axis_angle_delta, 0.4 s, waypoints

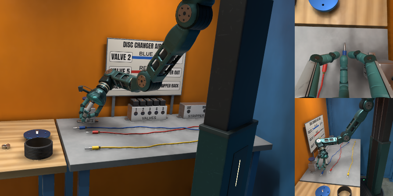R 546 114 905, 21 40 -89, 60 -77 -20, 19, tips 0 -21 152, 19 11 152, 9 -5 134. Base. Camera -529 927 1356, 63 -74 -24, -74 -66 8

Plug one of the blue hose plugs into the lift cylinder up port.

position: 0.2 -0.3 -4.3; rotation: 0.01 -0.01 -1.00 2.0; gripper: 1.9; thumb: 0.0 0.0 0.0; index: 0.0 0.0 0.0; middle: 0.0 0.0 0.0
base: 0.0 0.0 0.0
